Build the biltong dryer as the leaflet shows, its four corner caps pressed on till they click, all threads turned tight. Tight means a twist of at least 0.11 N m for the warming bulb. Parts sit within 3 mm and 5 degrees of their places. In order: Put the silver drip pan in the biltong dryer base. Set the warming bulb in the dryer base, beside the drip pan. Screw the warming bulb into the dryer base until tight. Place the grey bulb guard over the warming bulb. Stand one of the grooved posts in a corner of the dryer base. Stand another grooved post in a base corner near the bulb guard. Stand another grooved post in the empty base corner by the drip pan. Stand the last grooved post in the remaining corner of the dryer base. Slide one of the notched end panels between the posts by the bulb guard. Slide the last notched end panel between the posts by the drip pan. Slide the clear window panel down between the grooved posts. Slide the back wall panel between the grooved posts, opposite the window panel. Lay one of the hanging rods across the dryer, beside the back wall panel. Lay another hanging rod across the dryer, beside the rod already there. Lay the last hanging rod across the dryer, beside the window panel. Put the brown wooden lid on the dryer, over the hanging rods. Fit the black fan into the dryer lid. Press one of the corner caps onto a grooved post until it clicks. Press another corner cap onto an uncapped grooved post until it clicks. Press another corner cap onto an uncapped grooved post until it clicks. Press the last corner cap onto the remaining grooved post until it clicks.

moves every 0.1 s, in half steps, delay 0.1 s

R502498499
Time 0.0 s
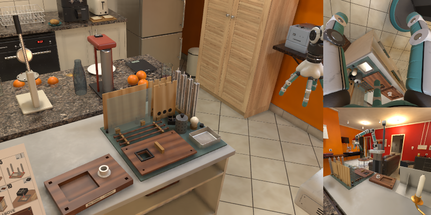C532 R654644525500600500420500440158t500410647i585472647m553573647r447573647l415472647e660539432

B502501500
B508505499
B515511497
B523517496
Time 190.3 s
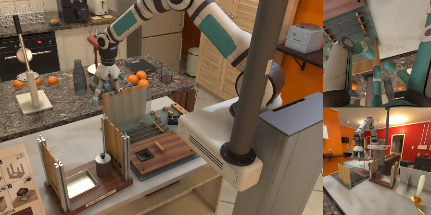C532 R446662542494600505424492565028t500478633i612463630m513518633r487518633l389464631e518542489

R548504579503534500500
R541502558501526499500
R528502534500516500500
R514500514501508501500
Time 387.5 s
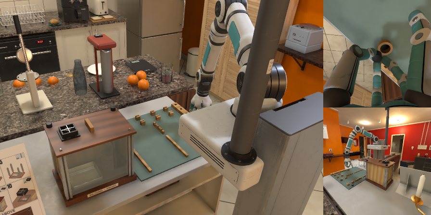C532 R556713574500600501449499586016t500484646i589471645m510513647r490513646l409470645e564562527

R429434440
R431436439
R431436439
R431438439
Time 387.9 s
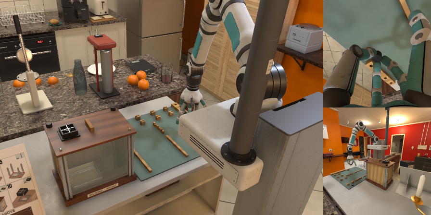C532 R540699561500600501449499586016t500484646i589471645m510513647r490513646l409470645e555547518

R431438439
R431440436
R432442435
R432442435
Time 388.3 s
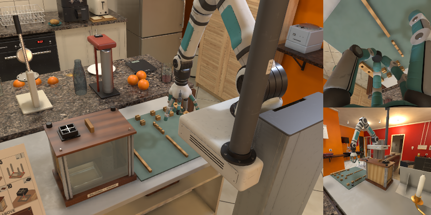C532 R525686548500600501449499586016t500484646i589471645m510513647r490513646l409470645e548535505

R431442433
R431444433
R431446433
R432448432m491489491r508489492
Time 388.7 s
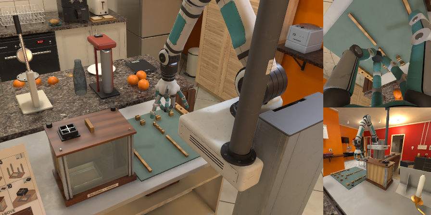C532 R509674533500600501449499586016t500484646i589471645m510513647r490513646l409470645e543526491

R432450429
R432452429
R432452429
R431454428
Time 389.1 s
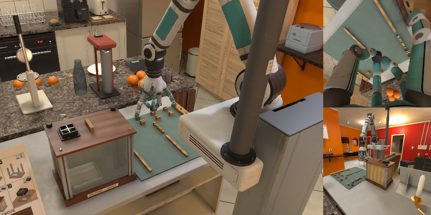C532 R494663518500600501449499586016t500484646i589471645m509513646r490513646l409470645e541520478

R429458426
R429460426
R428464425
R428468425
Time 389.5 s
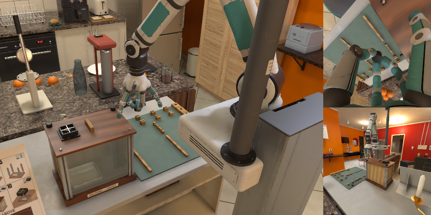C532 R478655502500600501449499586016t500484646i589471645m509513646r490513646l409470645e539517468

R427472424
R425476425
R425482425
R424486423m492489493
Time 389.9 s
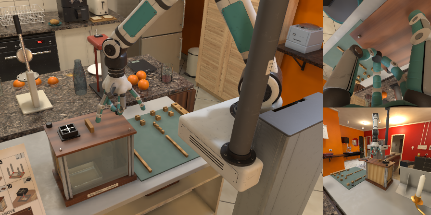C532 R461649486500600501449499586016t500484646i589471645m509513646r490513646l409470645e534518461

R422490425
R422494425
R422500425
R421504426
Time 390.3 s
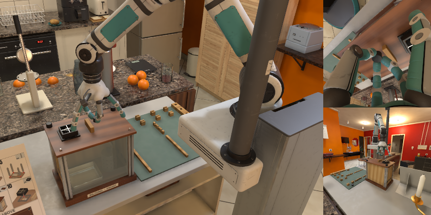C532 R444648469500600501449500586016t500484646i589471645m509513646r490513646l409470645e525522456

R421508426
R422512428
R432514438
R445514448
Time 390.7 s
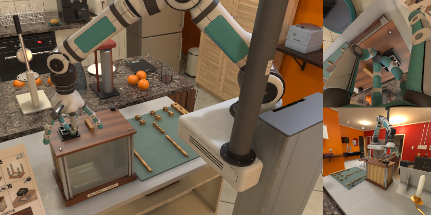C532 R426651454500600501449500586016t500484646i589471645m509513646r490513646l409470645e514532450

R463514466
R482516482
R496510493
hold
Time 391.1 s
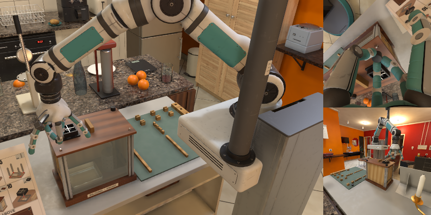C532 R418654447500600500449500586016t500484646i589471645m509513646r490513646l409470645e507539447

hold
hold
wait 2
R506498500
hold
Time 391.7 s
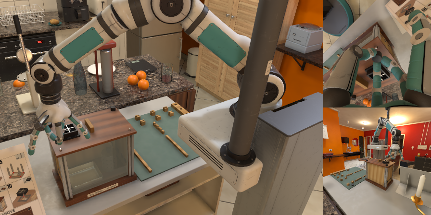C532 R418654447500600500449500586016t500484646i589471645m509513646r490513646l409470645e507539447

R506496500
hold
hold
R503500500t500523485i502499499m489483488r513484487l499500499
R504506499t500528479i501500499m485478483r516479482
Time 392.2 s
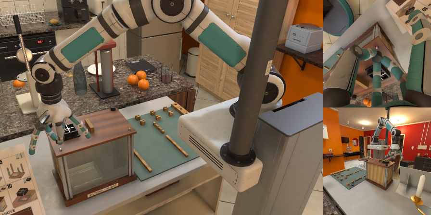C532 R419654447500600500449500586016t500484646i589471645m509513646r490513646l409470645e507539447

R504508499r516479482l500501500
R504510499t500528479l502501501
R503508500m484478482
R504508499
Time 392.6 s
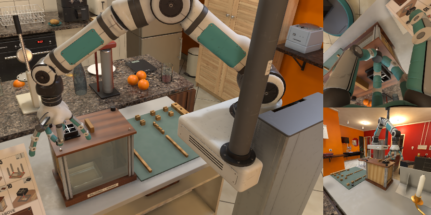C532 R419656447500600500449500586016t500485645i590471644m510513646r491513646l409471645e506540447

R504508499
R504510499
R504510499
R504510499
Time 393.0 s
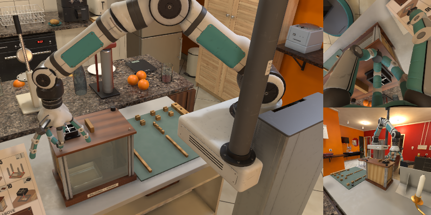C532 R419659447500600500449500586015t500485645i590471644m510513646r491513646l411471645e505541447

R504508499
R503508500t500527480i499500501r515478482
R503508500
R503506500
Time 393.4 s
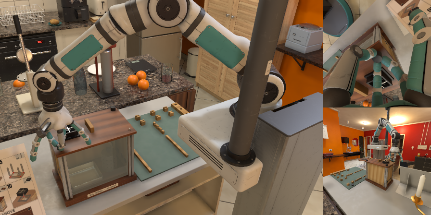C532 R419661447500600500449500586015t500485645i590471644m510513646r491513646l411471645e504542447

R504506499
R504508499
R504508499
R503508500
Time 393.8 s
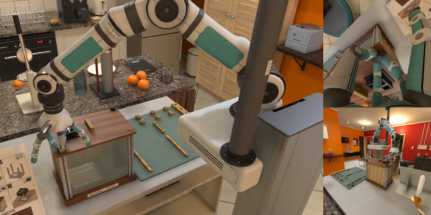C532 R419663447500600500449500586015t500485645i589471645m510513646r491513646l411471645e504543446

R503510500
R503510500
R506514500
R506518500
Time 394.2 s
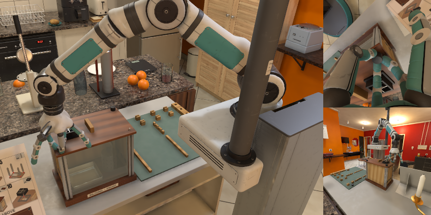C532 R419664447499600500449499586014t500486645i589471645m510512645r491513645l411471645e503543446

R504520501t500526481m483480482r515479483
Rt500527480m484479483
hold
hold
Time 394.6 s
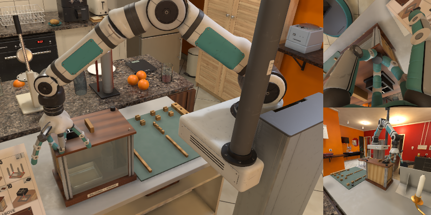C532 R419665447499600500449499586014t500486645i589471645m510512645r491512645l411471645e503544446

R506514500t500517489m490487491r510487491
R506512500t500503499m498497499r502497499
R504512501t500499500m500501500r500501500
hold
Rt500499500m500501500r500501500
R506508500t500499500m501501500r500501500
R506488503t500497500m502502500r499502500
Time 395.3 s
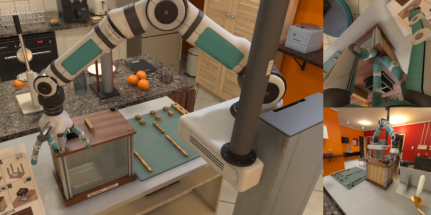C532 R419665447499600500449499586017t500484645i589471645m510513645r490514645l411471645e503544446

R504462507m502503500r498502500
R504438521t500498500m501502500r499502500
R508430540501500501500i503499499r499501500l497499499
R511436565t500499501i513496493m500501501r499501501l487496493
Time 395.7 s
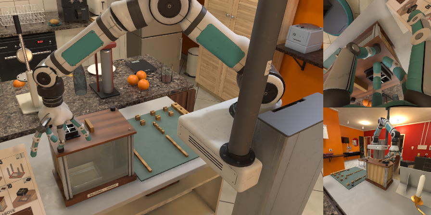C532 R419656450499600500449499586023t500481645i589471645m512516645r489516645l411471645e506540447

R513448583501500501500t500498501i516495490m500501501r499501501l485495491
R511462596t500498501i516495489l488496492
R513476600501500501500i511496491m500501501r499501501l491497493
R514490605i508497493l492497493
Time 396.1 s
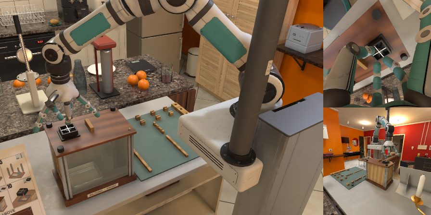C532 R421646469498600501449498586026t500479646i606466635m512517646r488517646l396466637e511535454

R517500605501500501500i505498495l493497493
R515510603l495498495
R514518602503500503500
R515526600i501500499
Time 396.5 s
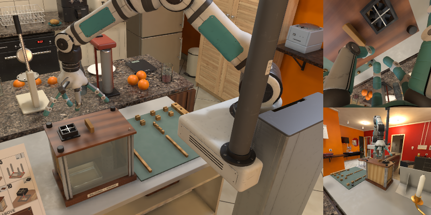C532 R423647492497600501449498586027t500479646i612464630m513518647r487517647l389464630e512536464

R517532599
R518536598503500503500
R518540595
R518546592
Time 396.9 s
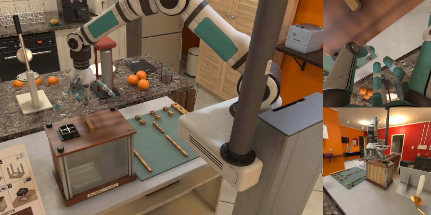C532 R426655513496600502449496586027t500479646i612464629m513518647r487517647l388463629e511541474

R520552588503500503500
R518560583
R520564579
R521570575503500503500
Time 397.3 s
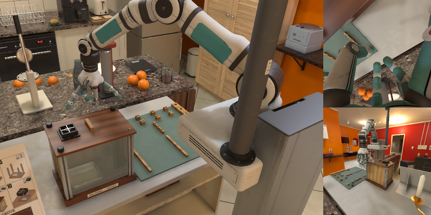C532 R429667532495600503449495586027t500479646i612464629m513518647r487517647l388463629e509551484

R521574569
R521578564
R523584557503500503500
R521588550
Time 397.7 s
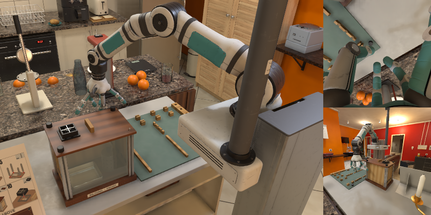C532 R433684547494600504449494586027t500479646i612464629m513518647r487517647l388463629e507564494

R521590544
R521590538503500503500
R521588533
R517570523
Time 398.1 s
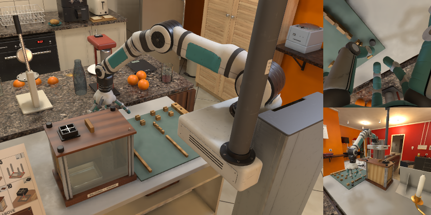C532 R437705557493600505449492586027t500479646i612464629m513518647r487517647l388463629e507581501

R513548516
R508522509
hold
hold
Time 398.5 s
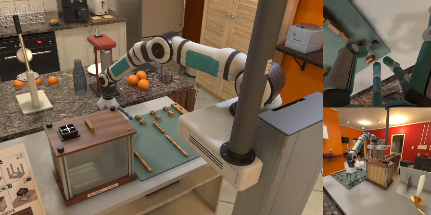C532 R439714560493600505449491586027t500479646i612464629m513518647r487517647l388463629e508591503

R503498497
hold
hold
R503508500497494497500
R503522500493488493500
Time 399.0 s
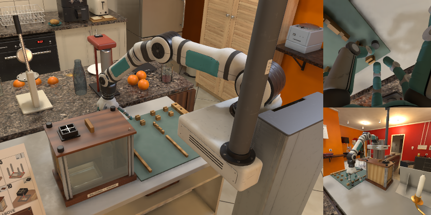C532 R439714560493600505449492585027t500479646i612464629m513518647r487517647l388463629e508591503

R501536499493486490500
R501542499494488492500
R503542497497492494500
R504534499
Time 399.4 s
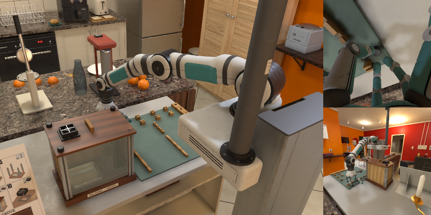C532 R439722560499600500441499581027t500478646i612464629m513518647r487517647l388463629e508608502

R504518499500498500500
hold
hold
Rt500501501m499498500r501499500
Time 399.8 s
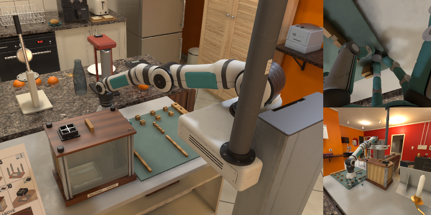C532 R439726560500600500440500580027t500479646i612464629m513518647r487517647l388463629e510620501

Rt500504501m497495500r503496500
Rt500505500
Rt500506500m496495500r503496500
Rt500502500r503496500
Rt500504498m498497498r502497498
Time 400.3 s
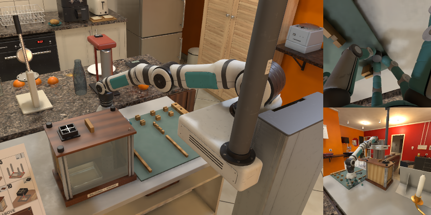C532 R439726560500600500440500580020t500482647i612464629m510514648r489514647l388463629e510620501

Rt500510494i499500502m495492494r505493495l502501502
Rt500516490i497501503m492488491r508490492l504502504
Rt500517490i494502505m491487491r509489492l506502505
Ri494502505l506502505
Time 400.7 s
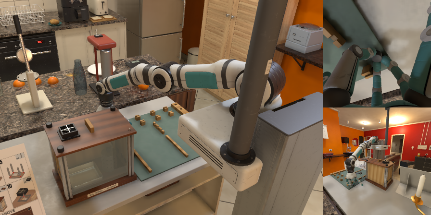C532 R439726560500600500440500580017t500483647i612464630m509513647r490513646l389464631e510620501

Ri494502505r508489493l506502505
Ri494502505l506502505
Ri494502504l506502504
Ri494502504l506502504
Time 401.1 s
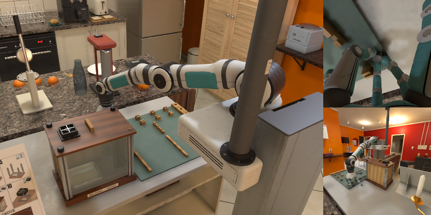C532 R439726560500600500440500580016t500484646i605466636m509513647r491513646l396466637e510620501

Ri494502504l507502504
Ri493502504l507502504
Ri493502504l507502504
Ri493502504l507502503
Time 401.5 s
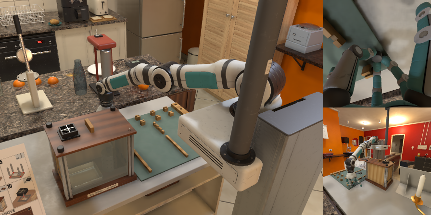C532 R439726560500600500440500580016t500484646i597468641m509513647r491513646l404469641e510620501

Ri494502503
hold
hold
R506496497
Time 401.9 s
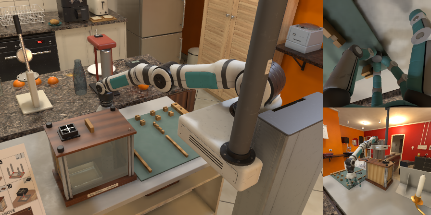C532 R439726560500600500440500580016t500484646i589471645m509513647r491513646l411471645e510620501

R507496496
hold
hold
hold
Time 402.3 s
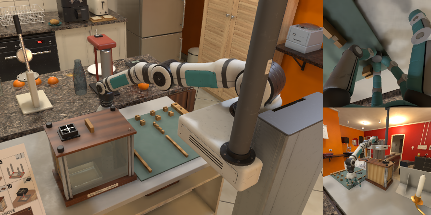C532 R439726560500600500440500580016t500484646i589471645m509513647r491513646l411471645e510618501

R504472496
R506444494
R509414492501502501500
R514402486
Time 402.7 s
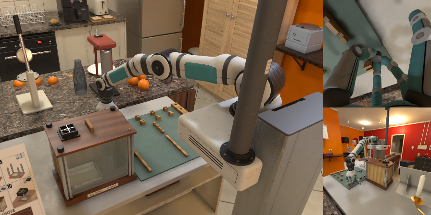C532 R439719559499600500440499580016t500484646i589471645m509513647r491513646l411471645e508607502

R514392483500502500500
R517394480499502499500
R517396477499502499500
R518396473499504499500
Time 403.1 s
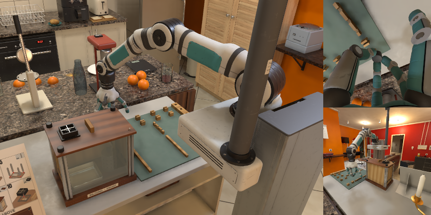C532 R442697555499600501441499581016t500484646i589471645m509513647r491513646l411471645e508579502

R520398469
R523400463
R524404456499502499500
R527408451497504500500
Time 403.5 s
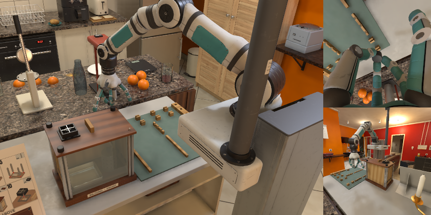C532 R446675548499600501442499582016t500484646i589471645m509513647r491513646l411471645e513558496

R531416441
R533424434500502500500m492486492r507489493l500500501
R534434424500502500500
R536444417499504499500
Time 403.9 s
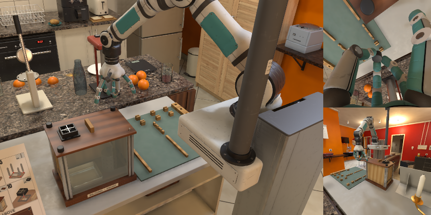C532 R452658535498600501444498583016t500484646i589471645m510513647r491513646l411471645e520539487

R538456411
R540466407499502499500
R541476405499502499500
R541484402499504499500
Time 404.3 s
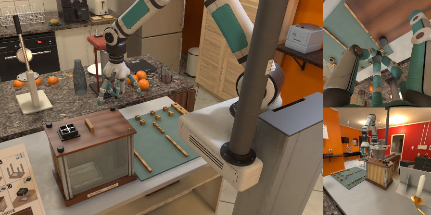C532 R460650515499600501446499584016t500484646i589471645m510513647r491513646l411471645e529525475

R543490401
R543494401
R541498405499502501500
R540502412
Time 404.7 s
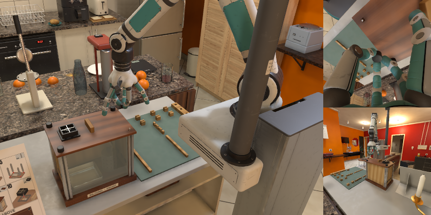C532 R468648494499600501447499585016t500484646i589471645m510513647r491513646l411471645e537517464

R534508432499502499500
R526514452499502499500
R516522473
R511528489
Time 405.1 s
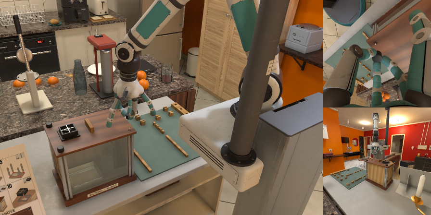C532 R474651481499600501449499586016t500484646i589471645m510513647r491513646l411471645e541514458

R507520499
hold
R503498500
hold
Rt500515491m492486490r508490493
